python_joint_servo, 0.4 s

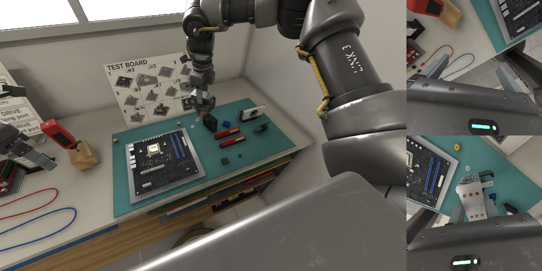R joints 117 17 -121 80 -73 29 -75, 604 -203 197, 1 -1 -100, 71 -70 1, 40. L joints 138 40 -125 120 -71 30 119, 450 300 255, -1 0 -100, -71 -71 0, 110. Torso joints 730. Base. Head -20 51. Camera 122 -27 570, 59 -22 -77, -35 -94 0
right.servo_j([2.043, 0.293, -2.112, 1.390, -1.269, 0.504, -1.315])
right.gripper.move(0.040)
left.servo_j([2.403, 0.691, -2.183, 2.087, -1.242, 0.523, 2.071])
left.gripper.move(0.110)
torso.move(0.730)
base.move(0.000, 0.000, 0.000)
head.move(-0.357, 0.883)

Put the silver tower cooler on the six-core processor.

right.servo_j([2.033, 0.100, -2.030, 1.413, -1.237, 0.515, -0.719])
right.gripper.move(0.034)
left.servo_j([2.404, 0.693, -2.183, 2.089, -1.242, 0.521, 2.072])
base.move(0.000, 0.000, -0.001)
head.move(-0.355, 0.882)
